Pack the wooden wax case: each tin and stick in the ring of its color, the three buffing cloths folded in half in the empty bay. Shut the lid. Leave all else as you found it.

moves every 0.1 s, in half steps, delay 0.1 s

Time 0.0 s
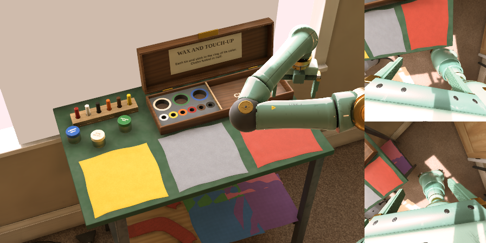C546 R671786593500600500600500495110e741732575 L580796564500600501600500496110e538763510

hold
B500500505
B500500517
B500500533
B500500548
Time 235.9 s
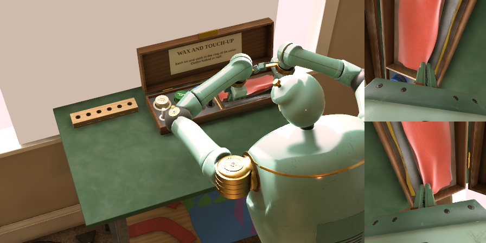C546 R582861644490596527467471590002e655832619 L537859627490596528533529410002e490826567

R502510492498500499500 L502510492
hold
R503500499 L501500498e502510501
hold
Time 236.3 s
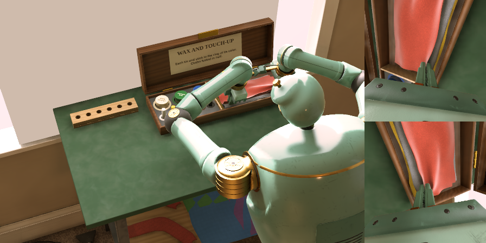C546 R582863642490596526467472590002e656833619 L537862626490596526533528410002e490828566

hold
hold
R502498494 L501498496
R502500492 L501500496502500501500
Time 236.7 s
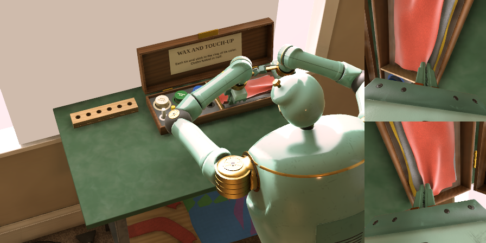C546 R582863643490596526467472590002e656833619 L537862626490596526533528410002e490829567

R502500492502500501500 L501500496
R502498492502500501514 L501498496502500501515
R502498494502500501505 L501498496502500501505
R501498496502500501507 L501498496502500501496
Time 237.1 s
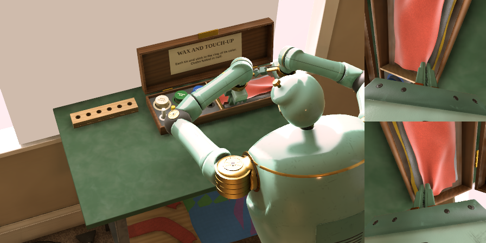C546 R583864641490596527467471590002e657834619 L537862625490596527533529410013e489829566

R501498496502500501500 L501498496502500501500
R501496496502500501503 L501498498502500501503
L501496498
R501496496 L501496496502500501500
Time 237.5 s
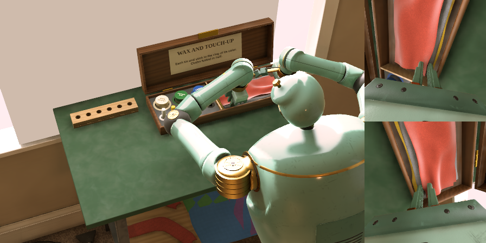C546 R583863640489595528467470590012e657834619 L538862625489595529533531411011e489829566

R502492494 L500492494
R502486492502500501500 L502486492
R502482492e499492502 L502480492
R504478493500500500504e497488501 L502478492500500500504
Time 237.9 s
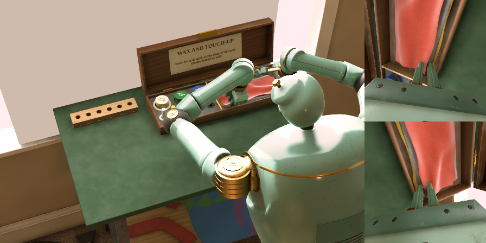C546 R583862640489595529467469589012e658832619 L538860624489595529533531411011e489827566

R502472494 L502472492
R502466492500500500506 L502466492500500500507
R502464492 L501462496
R502462492502500501506 L501462498502500501505
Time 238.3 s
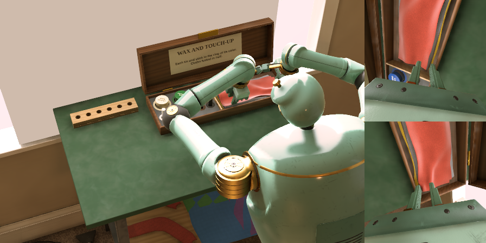C546 R583856638489595529467469589022e658828620 L538854623489595530533532411022e488822566

R504464495504500501500 L500464500504500501500
R504468495504500501500 L500468500504500501503
R502476494 L500476500
R499482496502498501500 L500482500502500501500
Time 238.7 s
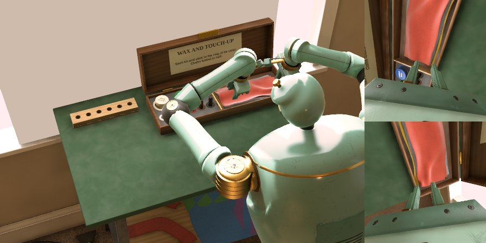C546 R584848637488594531468467589028e658822620 L538847623488594531533533412030e488816566

R501490498 L500490500
R501494498502500501505
hold
hold
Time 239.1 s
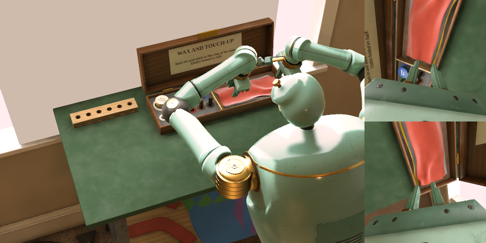C546 R584846637487594532467466588029e659820620 L538844623488594532533534412030e488815566

R500500500500500500497
hold
hold
R501498498
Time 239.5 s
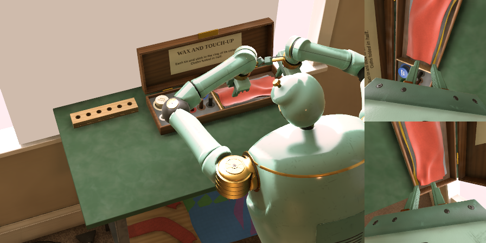C546 R584846637488594532467466588030e658820620 L538844623488594532533534412030e488815566

hold
L501496498
R503494497 L500488500502500501500
R506488494500500500505 L497480503502500501505
R509484490 L496470505504500501500
R510480489 L494460506505500504500e504480501
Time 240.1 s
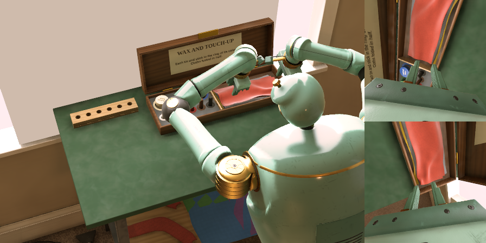C546 R585845637487594532467465588035e659819620 L538842623488594533533535412035e488813566

R513474487 L491450510505500504500e508474502
R518472485 L489444513506500502500
R524472478 L485438520508500502500
R529476476499500497505 L483438526508500502505
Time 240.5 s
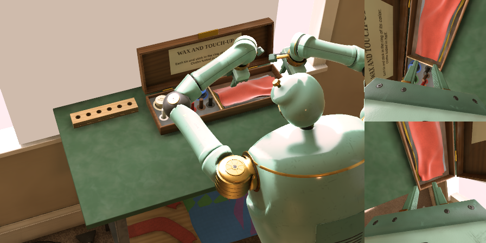C546 R587840634487594532468465588035e662814619 L536832626486592537532539414035e489807566

R534482473497500497500 L481442534510500503500
R539484471e535486488 L479444539510500503503
R543484470496500499500e538490487 L478444541509500505500
R543486470 L478446541511500506500
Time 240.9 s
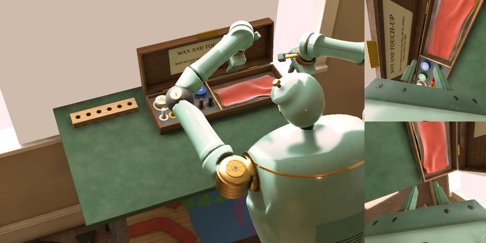C546 R595835628488594531467467588040e669810617 L532819633485590542531545416043e492802567

R540490473 L478454541510498503500
R535492476496500499504 L479462537510500503500
R530492478 L483472534508500502500
R527494481 L483480534506500502505e522506511
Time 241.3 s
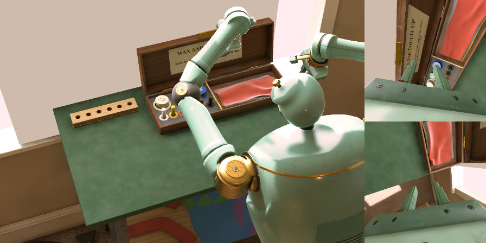C546 R603833622489595529467469589044e677807614 L527809642482586547530550419043e497799569

R526496485499500497500 L484486535e525506512
R526498485497500497500 L484490535504500501500e525504512
R526498485496500499500 L484492537506500502497e525500512
R526500485 L484494537
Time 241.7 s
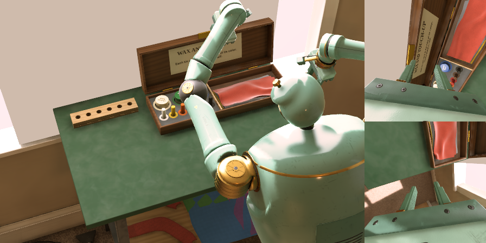C546 R609832619490595528467470589044e682806611 L523806650482585549529552420048e503799571

R523498487498500499500 L485496533504500501500
R519498487 L487498527
R513498492498502499500 L489502522504500501500
R511498493 L492504518
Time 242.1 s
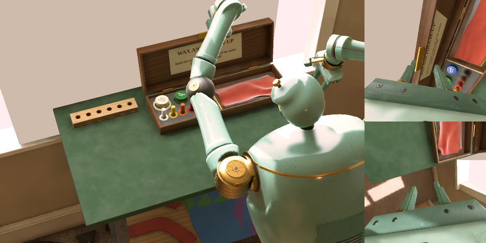C546 R614832616490596527466472590044e687806608 L520805658482585550529553421045e509798573

R510500495 L495506515
R508500496 L497506510
L499504504
R501498498
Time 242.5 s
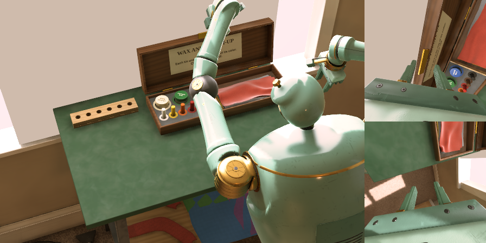C546 R616832615490596526467472590044e689806606 L519807661481584551529554421045e511798574

hold
hold
L499504502
L498512508
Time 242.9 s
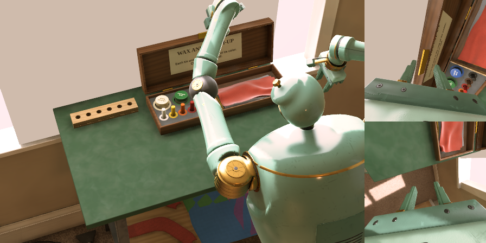C546 R617832615490596526467472590044e689806606 L518807661481584551529555421045e511798574

L497518510
L497520510
L496520507
L499516504500500500496
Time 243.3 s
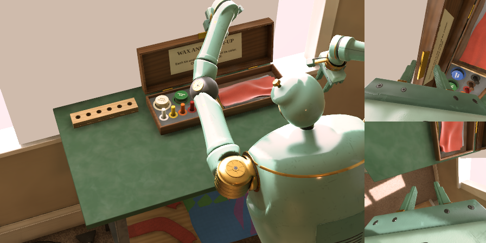C546 R616832615490596526467472590044e689806606 L518812664481584551529555421045e511800574

L502508494498500499500
L505502485496500499496
L507498479494500498500
L508498475492500498495
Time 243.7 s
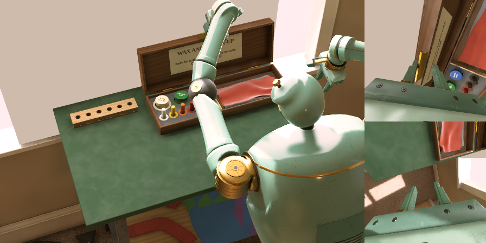C546 R617832615490596526467472590044e689806606 L518813662482585550529553420038e510802574

L510498476492500498500
L509498473492500498496
L511496472492500498500
L512496470492498498496
